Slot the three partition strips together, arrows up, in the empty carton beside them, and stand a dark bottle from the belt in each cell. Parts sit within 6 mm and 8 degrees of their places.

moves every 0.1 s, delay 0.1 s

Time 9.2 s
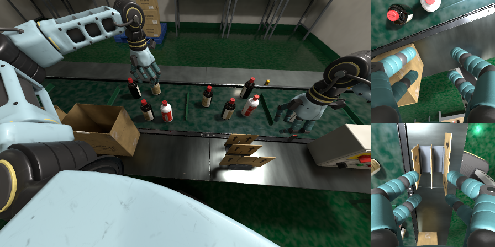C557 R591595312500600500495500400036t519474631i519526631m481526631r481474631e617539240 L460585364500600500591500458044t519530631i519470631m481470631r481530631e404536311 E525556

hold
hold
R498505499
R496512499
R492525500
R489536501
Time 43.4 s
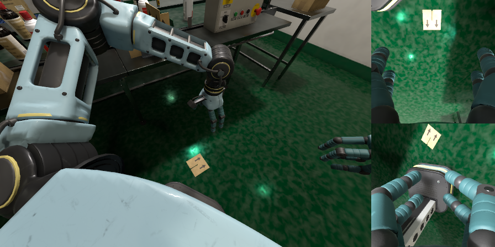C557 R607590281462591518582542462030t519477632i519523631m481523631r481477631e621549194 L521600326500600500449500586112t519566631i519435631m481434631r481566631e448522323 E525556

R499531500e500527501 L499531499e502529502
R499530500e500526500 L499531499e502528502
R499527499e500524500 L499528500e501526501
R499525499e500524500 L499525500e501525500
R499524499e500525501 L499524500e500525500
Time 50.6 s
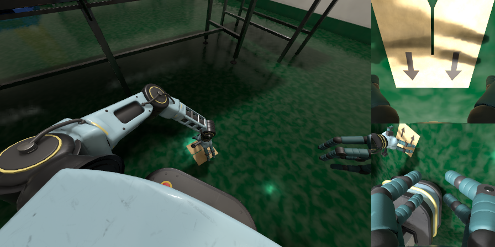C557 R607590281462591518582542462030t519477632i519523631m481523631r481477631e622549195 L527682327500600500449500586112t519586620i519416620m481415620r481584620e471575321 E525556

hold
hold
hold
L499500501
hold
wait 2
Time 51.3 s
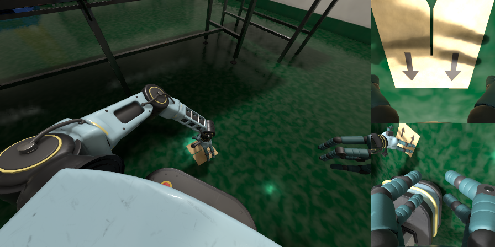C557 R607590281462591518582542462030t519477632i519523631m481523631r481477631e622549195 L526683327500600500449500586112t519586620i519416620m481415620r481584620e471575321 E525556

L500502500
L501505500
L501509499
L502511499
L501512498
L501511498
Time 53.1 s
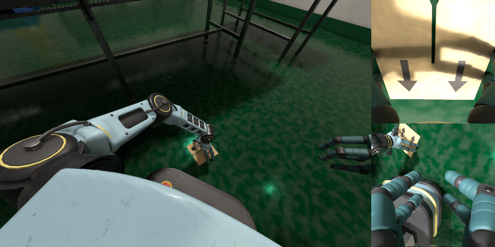C557 R607590281462591518582542462030t519477632i519523631m481523631r481477631e622549195 L527689327500600500448500585112t519579623i519420623m481420623r481579624e473581317 E525556

Lt500495502i500510504m500510504
Lt500492504i500512506m500512506r500489506
Lr500489505
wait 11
L499502500
L499501500
L499499500
L499498499
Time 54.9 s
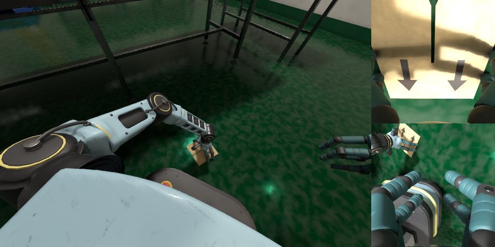C557 R607590281462591518582542462030t519477632i519523631m481523631r481477631e622549195 L527689327500600500448500585112t519577624i519421623m481421623r481577624e473580317 E525556

L499497499
L499495500
L499494500t500496502i500510504m500509504r500492504
L499491500t500495502i500510504m500510504r500492504
L500488500t500492504i500512505m500512505r500489505
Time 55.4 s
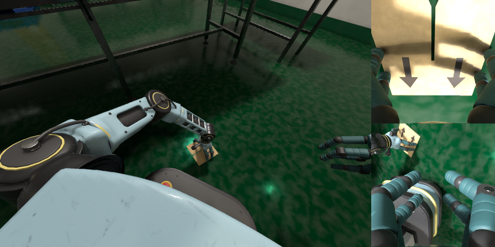C557 R607590281462591518582542462030t519477632i519523631m481523631r481477631e622549195 L527686326500600500448500585112t519571627i519432629m481432628r481567629e472578319 E525556

L500486500t500502500i500495498m500495498r500506498
L500488500i500492497m500492497r500508497
L500492500
hold
hold
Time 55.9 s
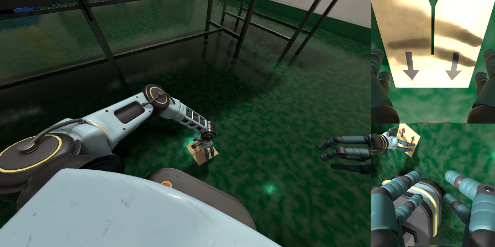C557 R607590281462591518582542462030t519477632i519523631m481523631r481477631e622549195 L527682326500600501448499585112t519573627i519428627m481428627r481572628e471575321 E525556

Lm500499500
Lt500512492i500487492m500487492r500513492
Lt500514491i500486491m500486491r500514491
L499501499
L499502498i500494496m500494496
L498504498t500501499
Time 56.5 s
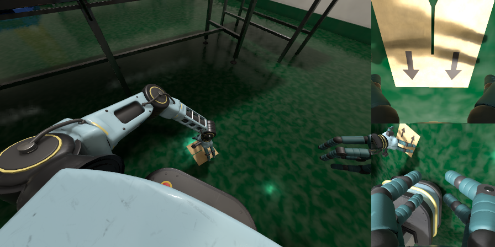C557 R607590281462591518582542462030t519477632i519523631m481523631r481477631e622549195 L527682326500600500448500585112t519586619i519416620m481415619r481585620e471575321 E525556

L498504498
L498505498
L499507499
L499510499e498512495
L499511499e498515494
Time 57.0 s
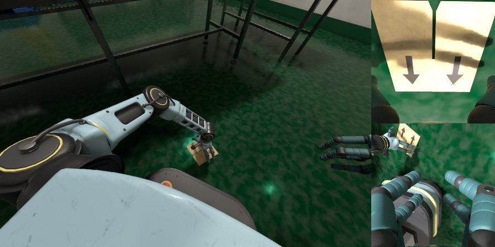C557 R607590281462591518582542462030t519477632i519523631m481523631r481477631e622549195 L526684326500600500448500585112t519586619i519414619m481413618r481585619e471577320 E525556

L499511499
L500508500500501499500
L500505500
hold
L500501500
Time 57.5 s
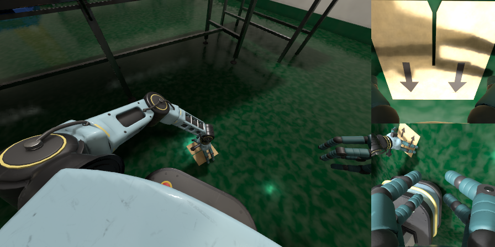C557 R607590281462591518582542462030t519477632i519523631m481523631r481477631e622549195 L526689325500600500449500586112t519586619i519414619m481413618r481585619e471581318 E525556

hold
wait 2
Lt500494503i500505503m500505503r500495503
hold
Lt500495503i500505503m500505503r500495503
Lt500497502i500504502m500504502r500496502
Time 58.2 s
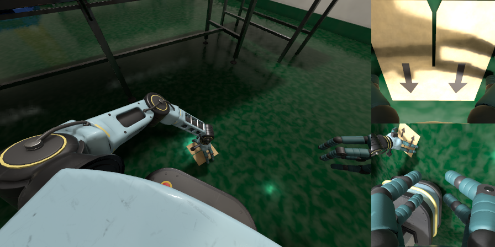C557 R607590281462591518582542462030t519477632i519523631m481523631r481477631e622549195 L526689326500600500449500586112t519581621i519418621m481417621r481582621e471581318 E525556

Li500502501m500502501r500498501
Lt500495503i500506503m500505503r500494503
Lm500505503
Li500505503m500505503r500495503
Lt500496502i500505503
hold
Lt500497502i500504502m500503501
Lt500498501i500503501m500502500r500498501
L500501499500502500500i500502501m500501500
L500501499500506500500t500499500r500499500
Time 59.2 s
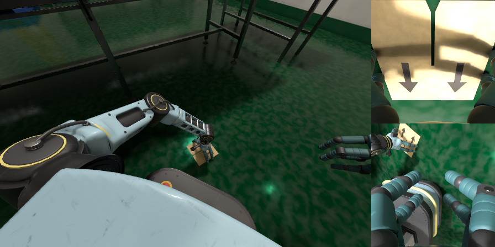C557 R607590281462591518582542462030t519477632i519523631m481523631r481477631e622549195 L526689326500600500449500586112t519578624i519422623m481422623r481578624e471581318 E525556

L500500498500512500500t500498501i500503502m500502501r500497501
L500500497500518500500t500497502i500505503m500503502r500496502
L499500496500522500500m500504502
L499501495500524500500
L499501495500525500500m500503502
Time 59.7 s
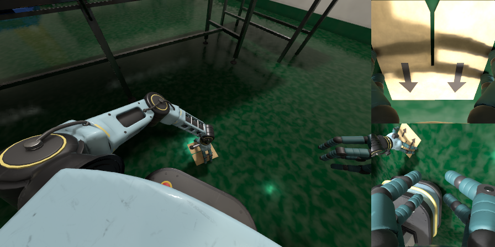C557 R607590281462591518582542462030t519477632i519523631m481523631r481477631e622549195 L526689325500600500469500595112t519577624i519422623m481422623r481577624e471581318 E525556

L500501495500525500500i500504502r500498502
L500501495500525500500t500498501i500503501m500501501r500499501
L500501496500525500500t500499501i500502501
L500501496500525500500t500499500i500501501m500500501r500499500
L500501496500525500500m500499500r500500499
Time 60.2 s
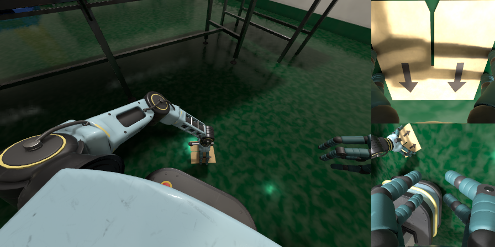C557 R607590281462591518582542462030t519477632i519523631m481523631r481477631e622549195 L526689323500600500505500600112t519578624i519422623m481422623r481578624e471581318 E525556

L500501495500525500500t499500500i500501501
L500501495500525500500i500501500
L500500495500525500500t500498501i500504502m500504501r500497502
L500500496500524500500i500503502m500503501r500497502e497503499
L500500497500521499500t500498501m500502501r500498502e496505499
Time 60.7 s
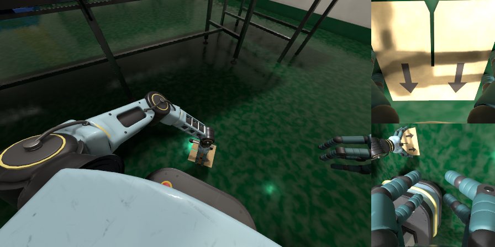C557 R607590281462591518582542462030t519477632i519523631m481523631r481477631e622549195 L526689321500600500541500591112t518578624i519422623m481422623r481578623e471580318 E525556

L499501498500515500500t500498501i500504502m500502501r500497502
L500501498500510500500t500497502i500505503m500504502r500496503
Li500505502m500503502r500496502
Lt500498501i500503502m500502501r500497502
Lt500499501i500502501m500501501r500498501
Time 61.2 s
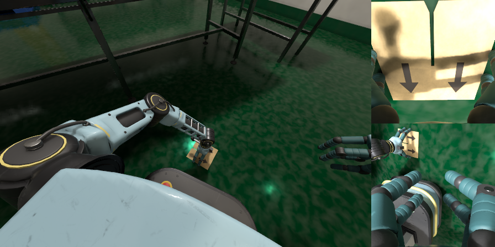C557 R607590281462591518582542462030t519477632i519523631m481523631r481477631e622549195 L526689320500600500557500582112t519577624i519422624m481422623r481578624e471581318 E525556

Lr500499500
Li500501500m500499500
Lt500499500m500501500r500499500
Li500500501m500501500r500500501
Lt500502498i500498499m500498499r500502499
Lt500505497i500495497m500495497r500504497
Lt500508496i500493496m500492496r500507496
Lt500507496m500495496
Lt500504498m500497498
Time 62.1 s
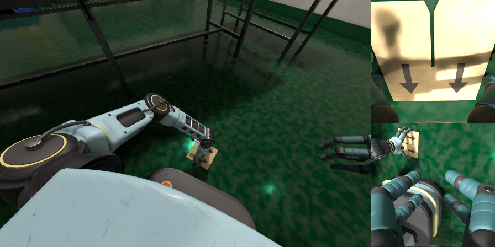C557 R607590281462591518582542462030t519477632i519523631m481523631r481477631e622549195 L526689320500600500557500582112t519584620i519416620m481416620r481583620e471582318 E525556

Lt500501499i500499499m500499499
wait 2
L500498500
L500497500
L500494500
L499490500
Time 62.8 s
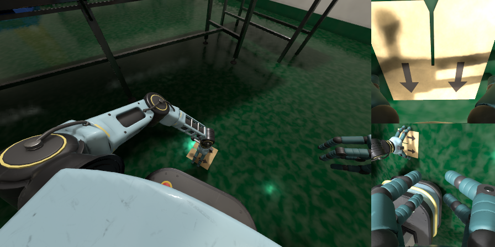C557 R607590281462591518582542462030t519477632i519523631m481523631r481477631e622549195 L526688320500600500557500582112t519586619i519414619m481415619r481586619e470581318 E525556

L499487500
L499486500
L500488500
L500491500
L500494500
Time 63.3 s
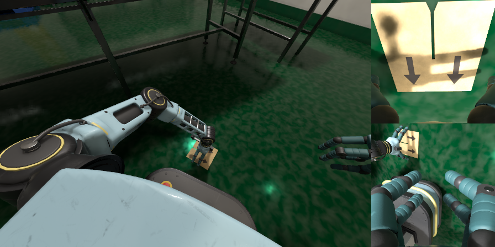C557 R607590281462591518582542462030t519477632i519523631m481523631r481477631e622549195 L526683320500600500557500582112t519586619i519414619m481415619r481586619e469577320 E525556

L500496500500500499500
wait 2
L500500500
hold
Rt500497501i500502501m500503501r500498501
Rt500487503i500512503m500513503r500487503
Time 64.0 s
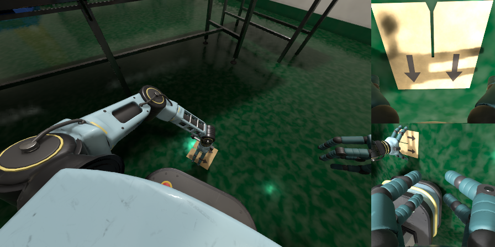C557 R607590281462591518582542462031t519477632i519524631m481523631r481477631e622549195 L526682320501600500557500582112t519586619i519414619m481415619r481586619e468577321 E525556

Rt500472503i500525503m500525503r500473504
Rt500464499i500536500m500536500r500463500
Rt500472497i500533497m500533497
Rt500482496r500479496
hold
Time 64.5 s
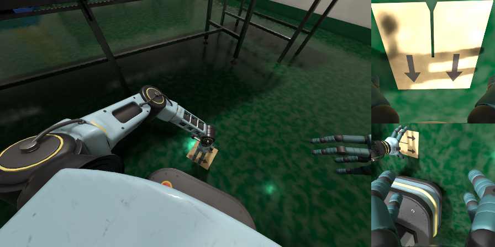C557 R607590281462591518582542462103t519440632i519559633m481559633r481442633e622549195 L526682320501600500557500582112t519586619i519414619m481415619r481586619e468577321 E525556

hold
hold
Rt500512500i500488500m500488500r500511500 L497500502t500488508i500512508m500512508r500488507
R499500500m500488500 L494500504
R495503502500500499500t500511500i500489500m500489500r500511500 L488500507t500489507i500511507m500511507r500489507
R490508504499501498500t500511499i500490499m500490499r500510499 L483500510t500489506i500511506m500513507r500488507
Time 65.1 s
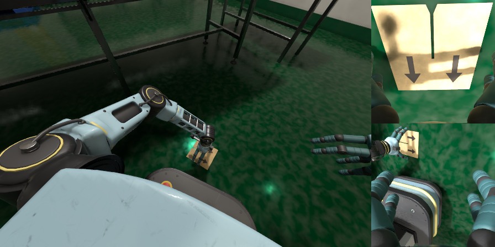C557 R607590281462591518582542462094t519445631i519555632m481556632r481444632e622549195 L525683321501600500557500582112t519576625i519423625m481424625r481577624e467577322 E525556

R481516508498501497500t500511497i500489499m500489499r500510500 L476501515500499501500t500486505i500514505m500514505r500488506
R473525511498502495500t500512493i500489495m500489495r500511496 L472502518t500487504i500513505m500513504r500488505
R463535516497502494500t500516484i500487487m500487487r500511488 L469502520500498501500t500490501i500510502m500510501r500489502
R455542519497503493500t500515484i500483482m500483482r500515484 L468501520t500494500i500508501r500487501
R450547521496503492500t500507492i500489489m500488489r500512488 L471501519t500495500m500505500r500493500
